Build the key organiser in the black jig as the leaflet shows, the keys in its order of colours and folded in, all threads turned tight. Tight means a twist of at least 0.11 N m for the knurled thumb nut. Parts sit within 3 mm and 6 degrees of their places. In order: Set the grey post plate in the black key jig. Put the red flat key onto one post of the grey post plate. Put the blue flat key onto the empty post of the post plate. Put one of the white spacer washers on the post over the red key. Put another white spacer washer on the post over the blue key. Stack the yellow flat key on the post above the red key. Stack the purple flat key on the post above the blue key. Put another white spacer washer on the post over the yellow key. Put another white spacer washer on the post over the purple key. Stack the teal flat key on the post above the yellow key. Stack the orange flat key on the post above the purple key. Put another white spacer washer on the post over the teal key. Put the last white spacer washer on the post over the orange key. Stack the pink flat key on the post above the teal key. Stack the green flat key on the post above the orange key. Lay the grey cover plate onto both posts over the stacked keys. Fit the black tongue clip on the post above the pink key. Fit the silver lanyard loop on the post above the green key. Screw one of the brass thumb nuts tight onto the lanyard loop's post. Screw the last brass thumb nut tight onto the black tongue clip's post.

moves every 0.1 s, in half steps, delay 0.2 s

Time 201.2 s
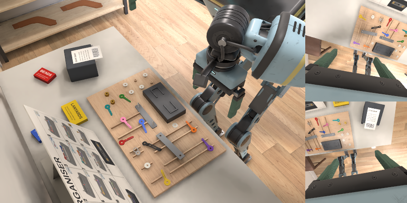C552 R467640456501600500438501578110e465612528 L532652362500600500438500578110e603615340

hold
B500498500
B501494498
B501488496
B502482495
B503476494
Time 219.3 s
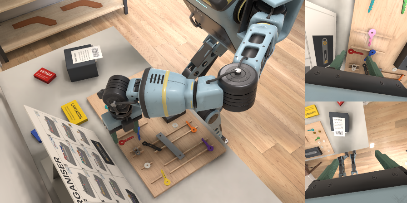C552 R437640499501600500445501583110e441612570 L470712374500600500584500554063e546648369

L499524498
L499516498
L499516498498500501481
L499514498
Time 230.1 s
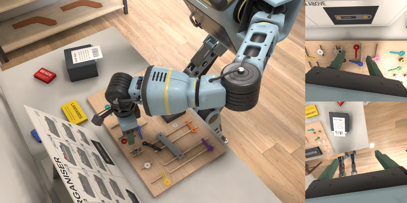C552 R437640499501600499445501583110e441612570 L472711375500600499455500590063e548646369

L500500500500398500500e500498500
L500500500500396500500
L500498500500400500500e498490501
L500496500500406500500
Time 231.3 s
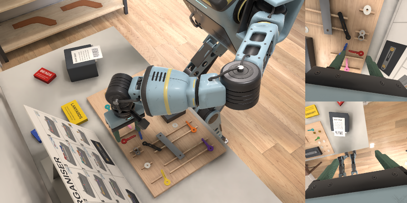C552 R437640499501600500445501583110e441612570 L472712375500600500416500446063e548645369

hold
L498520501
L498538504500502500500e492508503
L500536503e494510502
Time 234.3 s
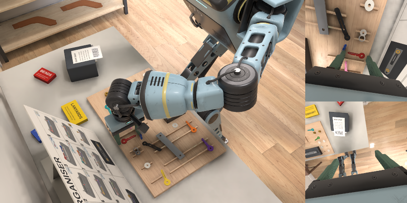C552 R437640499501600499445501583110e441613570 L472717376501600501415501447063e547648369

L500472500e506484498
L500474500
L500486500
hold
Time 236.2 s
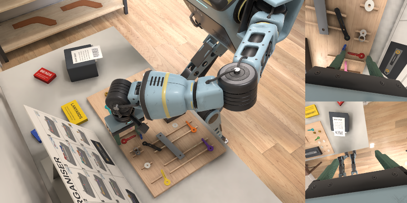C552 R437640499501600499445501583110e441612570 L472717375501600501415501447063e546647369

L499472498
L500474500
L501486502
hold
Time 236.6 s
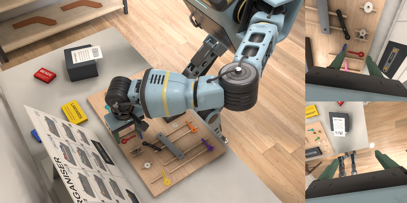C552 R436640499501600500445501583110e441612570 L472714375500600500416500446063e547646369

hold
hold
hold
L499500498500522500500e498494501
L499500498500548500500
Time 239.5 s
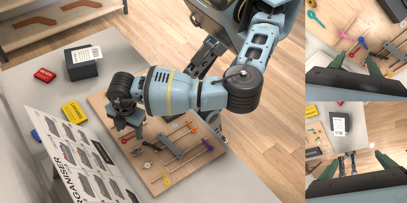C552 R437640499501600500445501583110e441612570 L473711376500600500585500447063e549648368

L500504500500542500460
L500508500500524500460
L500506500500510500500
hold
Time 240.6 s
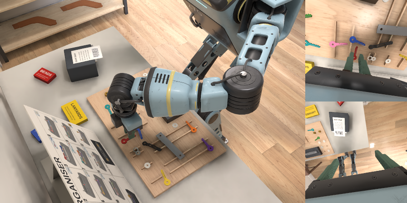C552 R437640499501600500445501583110e441612570 L473712375500600500553500415016e549648368

L500524500
L500512500
hold
L500502500500500500484
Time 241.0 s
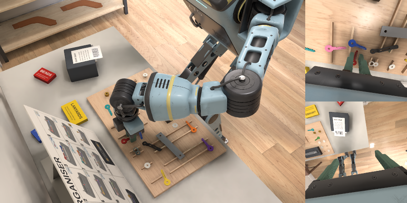C552 R437640499501600500445501583110e441612570 L474718376500600500553500415016e549652368

hold
hold
hold
hold
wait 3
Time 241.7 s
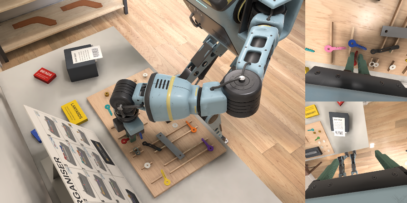C552 R437640499501600499445501583110e441612570 L474719376500600500553500415007e550652368

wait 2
L501478502500498500500e502482499
L506456505500490500500e508472497
L524450525500462500500e526472491
L546458548500432500500e538476487
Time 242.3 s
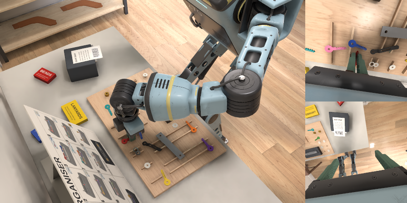C552 R437640499501600500445501583110e441612570 L474717376500600500554500416006e550651368

L556470558500418500500e542484486
L556478558500416500500e533488490
L556484558502414499500e531490491
L555484559502414499500e530486493
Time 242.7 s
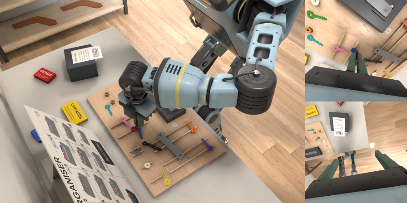C552 R437640499501600499445501583110e441612570 L481708383499600499580500440006e557645365

L556486558502414499500e522490496
L555484556500416500500e522488496
L550486553502424499500e518490497
L539488541502440499500
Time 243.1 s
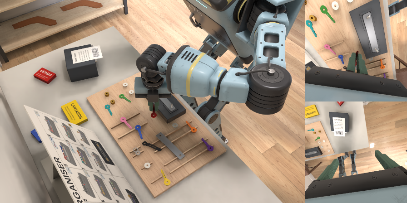C552 R437640499501600499445501583110e441612570 L494704398499600499600501507006e563643364

L527496529502456499500
L516502518500474500500
L507504510500488500500
L501504502
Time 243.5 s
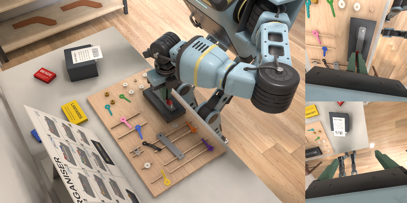C552 R437640499501600499445501583110e441612570 L503702407500600500586500551006e566641363

hold
hold
hold
L500512500
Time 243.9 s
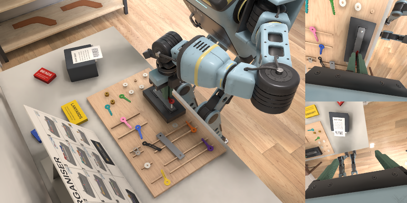C552 R437640499501600500445501583110e441612570 L504703408500600500583500556006e566642363

L503522500
L501520502
L500514500
hold
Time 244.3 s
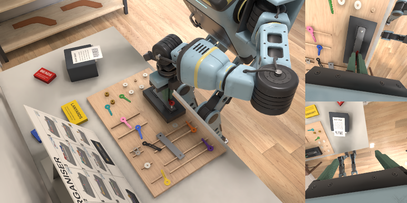C552 R437640499501600500445501583110e441612570 L504706408500600500583500556006e566643363

hold
hold
L500510500
L500522500
L500524500
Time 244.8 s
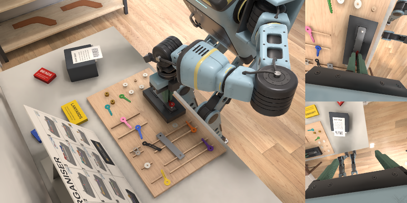C552 R437640499501600500445501583110e441612570 L504707408500600500583500555006e566644363

L500516500
L500510500
L500504500500500500511
hold
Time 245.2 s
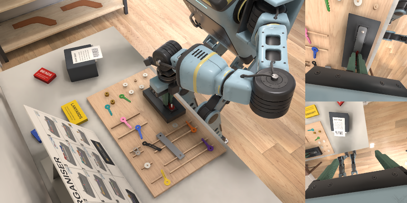C552 R437640499501600500445501583110e441612570 L504711408500600500583500555006e566646363

L500500500
hold
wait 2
L496474495e504482499
L488452484503504500500e506476501
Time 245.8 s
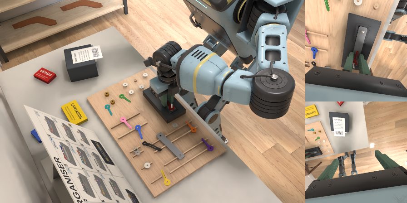C552 R437640499501600500445501583110e441612570 L504712408500600500583500555017e566646363

L462466453510512503500e513492498
L441498422515518506500e509508498
L430516408516522508500
L431522409516522508500
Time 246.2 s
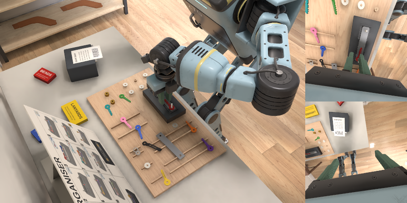C552 R437640499501600499445501583110e441613570 L500705403499600503585499552017e567644363

L442520424513518508500
L454516439509514508500
L468516461505510506500
L483514480502506503500
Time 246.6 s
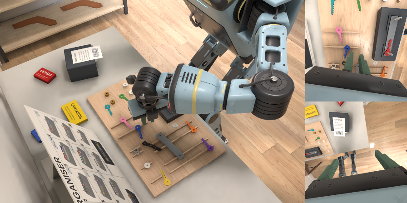C552 R437640499501600500445501583110e441612571 L486709384495599515592499538017e565648363

L492510493
hold
L500500500
hold
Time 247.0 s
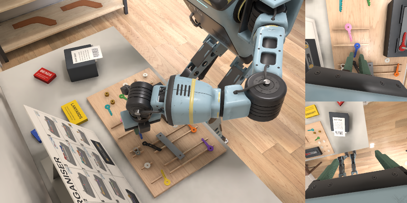C552 R437640499501600500445501583110e441612571 L482712379493598518594500533017e562650364

hold
hold
L498516504495498504500
L498530507489496506500e502502499
L499530506e504502499
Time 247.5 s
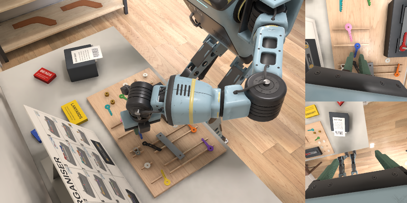C552 R437640499501600500445501583110e441612571 L482712379493598518594501534017e562650364

L498520504497498502500e500504500
L498512501
hold
hold
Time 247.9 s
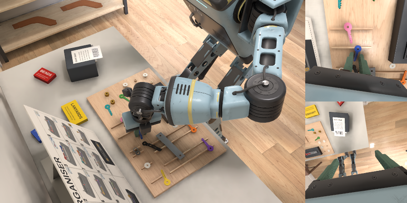C552 R437640499501600499445501583110e441612570 L482718380490599513593505535017e562651364

L500500500500500500483
hold
hold
hold
hold
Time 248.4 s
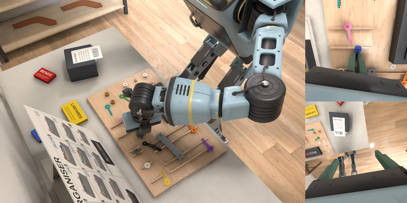C552 R437640499501600500445501583110e441612570 L481718380490599513593505535007e562651364

hold
L505478504
L510458513499496498500
L523454543495492494500
L534462577493486490500
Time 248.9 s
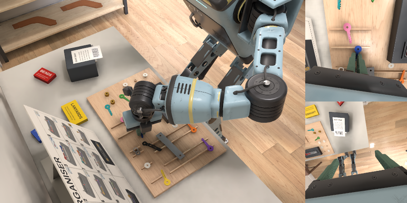C552 R437640499501600500445501583110e441612570 L482715380490599512593505536006e563651364

L539468594493484490500e494474502
L541468597493484490500e488468504
L540470593493484490500
L535474586492486493500
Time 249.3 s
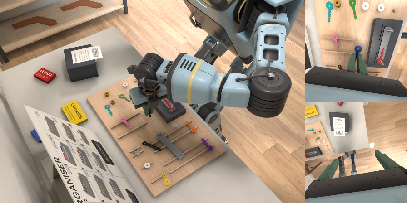C552 R437640499501600500445501583110e441612570 L489707397494600506589502545006e563646364

L530482573494488495500
L522490556496490495500
L514502532499494496500
L505510514499498498500
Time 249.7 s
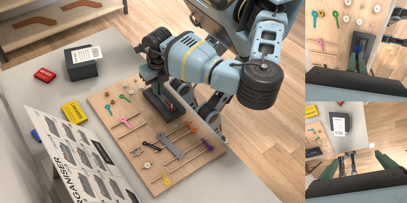C552 R437640499501600500445501583110e441612571 L496701414498600501584501554006e558641366

L502510506
L501504502
hold
hold
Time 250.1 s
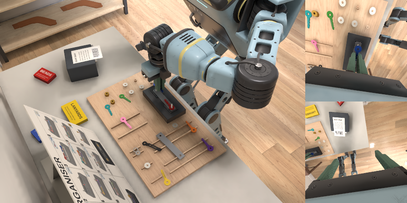C552 R437640499501600500445501583110e441612571 L498703418500600500583500555006e555641367

hold
L500512500
L500522500
L500522500e496506501
L500514500e498498501
